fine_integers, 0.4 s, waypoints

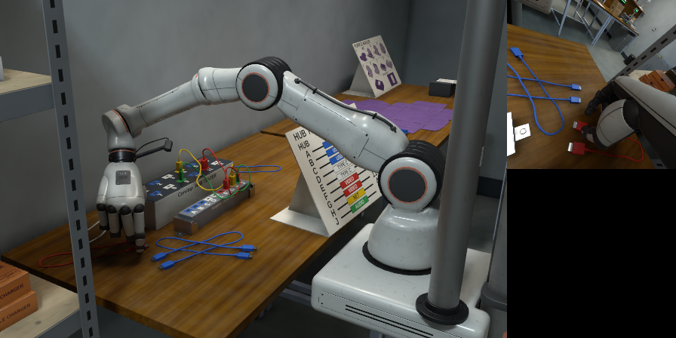R 663 174 910, 1 -1 -100, -67 74 -1, 11, tips 21 43 176, 31 90 178, 1 62 105, -15 57 94, -31 56 84. Base. Camera -224 1035 1560, 50 -79 -36, -84 -54 1
66259,17383,90953,-11197,29294,-197,1119,2124,4323,17631,3118,8950,17844,127,6194,10544,-1515,5744,9433,-3052,5584,8427,0,0,0

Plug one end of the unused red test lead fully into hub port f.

66568,17228,90822,-11189,29348,-165,1164,2138,4294,17637,3070,8998,17848,63,6202,10542,-1541,5748,9427,-2982,5588,8352,0,-24,-1
